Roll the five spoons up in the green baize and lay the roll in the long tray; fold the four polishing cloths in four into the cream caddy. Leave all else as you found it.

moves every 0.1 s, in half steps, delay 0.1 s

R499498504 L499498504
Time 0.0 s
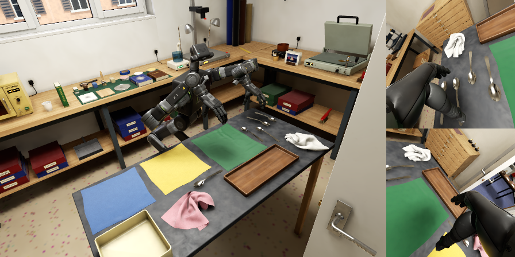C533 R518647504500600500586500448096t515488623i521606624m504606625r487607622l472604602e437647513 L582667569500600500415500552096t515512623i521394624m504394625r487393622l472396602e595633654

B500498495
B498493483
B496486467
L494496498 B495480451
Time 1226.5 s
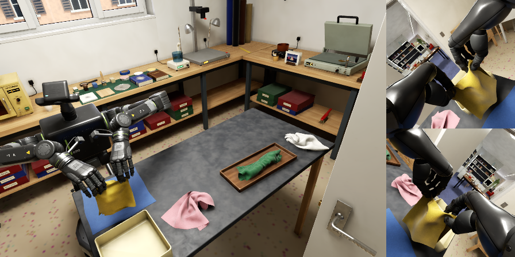C533 R405651397533593484583463458000t519542623i527556626m505557626r488551620l472551609e289618405 L421650409506593463485537592000t516457622i516443626m504445624r488453619l472448609e449626520

hold
hold
hold
hold
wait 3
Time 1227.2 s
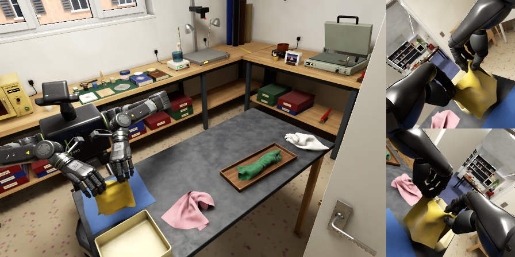C533 R405651397533593484583463458000t519542623i527556626m505557626r488551620l472551609e289618405 L421650409506593463485537592000t516457622i516443626m504445624r488453619l472448609e449626520

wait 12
R502496494498500499500 L502496494
R508494486 L508494486498500499500
R515492471495500496500 L517492472495500496500
R522490459493500495500 L526490460493500495500
R531488447492500493500 L531488447491500495500
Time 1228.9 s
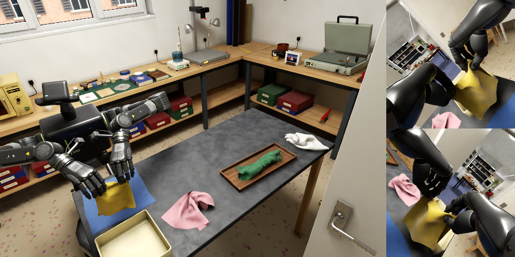C533 R406650394534593483583462459000t519542623i527556626m505557626r488551620l472551609e291619405 L423650406507592462486538591000t516457622i516443626m504445624r488453619l472448609e448626518

R536486439490500492500e530510499 L535488441489500494500
R538488433488500491500 L539490436489500494500e486510458
R537490435488500491500 L541492436490500492500e484510458
R539494436490500492500 L541494436490500492500e483512455
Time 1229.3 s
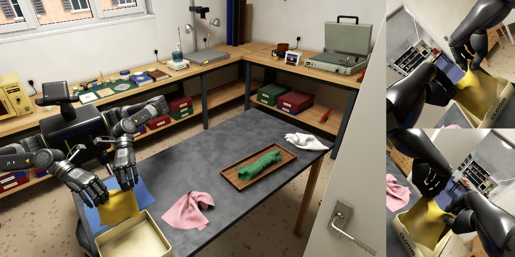C533 R413648382538590477581456461000t519542623i527556626m505557626r488551620l472551609e296621404 L430648394510590457487544589000t516457622i516443626m504445624r488453619l472448609e446628511

R539500436490500492500 L541498436488500491500e481516454
R542502435490500492500 L541500436488500493500
R542502435488500491500 L543502437488500491500
R543500437488502491500 L543500437490500492500
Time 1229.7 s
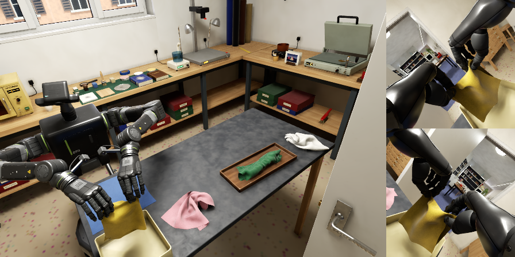C533 R422648368542586472579450465000t519542623i527556626m505557626r488551620l472551609e304625404 L438648380514586451490550586000t516457622i516443626m504445624r488453619l472448609e442631502

R540500440490502492500 L542502439490500492500
R536506443492500493500 L538506444489500494500
R534510449492500493500 L534512451491498495500
R528520459 L528518459
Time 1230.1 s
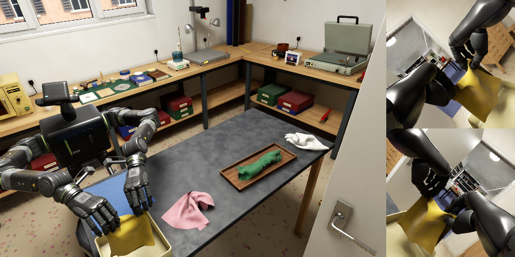C533 R430648355546582467576444468000t519543623i527556626m505557626r488551620l472551609e315632405 L447649368518582446493556583000t516457622i516443626m504445624r488453619l472448609e436636491

R522524470 L523524468496500499500
R514530480 L517528478
R509532486 L509532486
R505534493500500500500 L505534493500498500500
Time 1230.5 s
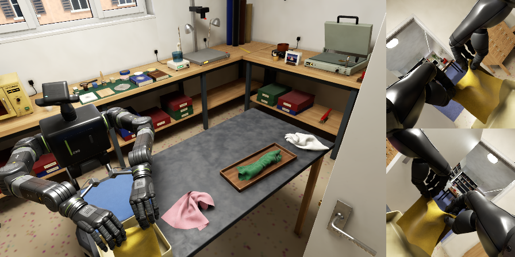C533 R435653348547581465575442469000t519543623i527556626m505557626r488551620l472551609e324639407 L452654360519581444493558581000t516457622i516443626m504445624r488453619l472448609e430642483

R503534499501500503500 L503534499502498501500
R499530502 L499532502
R499526502501500503500e513510505 L499526504502500501500
R497518501502500501500 L499518504502500501500
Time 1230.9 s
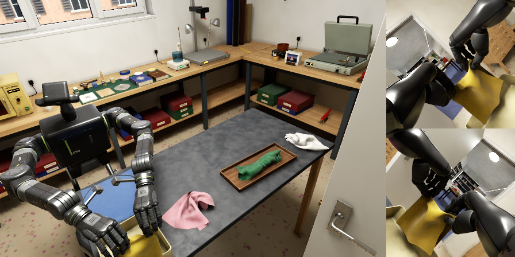C533 R436661346546581465576443468000t519543623i527556626m505557626r488551620l472551609e327644407 L453662358519581445493557582000t516457622i516443626m504445624r488453619l472448609e429647481

R497510503 L497510503501500503500
L496506505
hold
hold
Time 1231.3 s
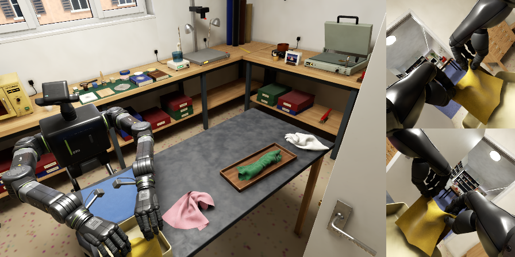C533 R436664346546582466576444468000t519543623i527556626m505557626r488551620l472551609e327644407 L453664358518582446492556582000t516457622i516443626m504445624r488453619l472448609e429647481

R498498506
hold
hold
hold
R495498507
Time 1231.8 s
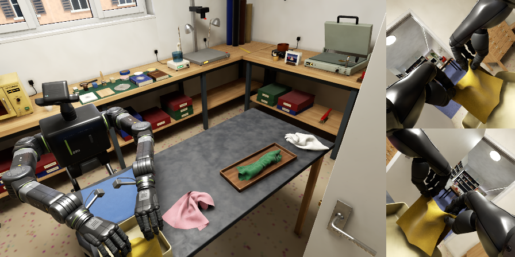C533 R437664346546582466576444468000t519543623i527556626m505557626r488551620l472551609e327644407 L453664358518582446492556582000t516457622i516443626m504445624r488453619l472448609e429647481

L495496507
hold
hold
hold
